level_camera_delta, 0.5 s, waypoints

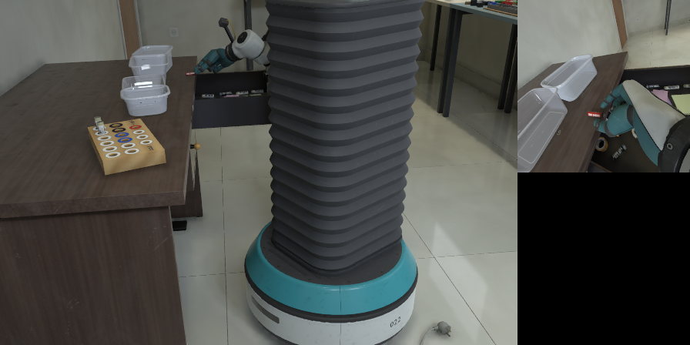R -224 391 1689, -82 56 -13, -16 -1 99, 15, tips 15 25 125, 15 66 126, 6 44 74, -10 40 66, -21 39 59. Base. Camera 1141, -1 42 91, 100 3 0

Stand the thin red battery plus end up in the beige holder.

R497509500500500498494t500504500i500497500m500500500r500500500l500500499 B500500500
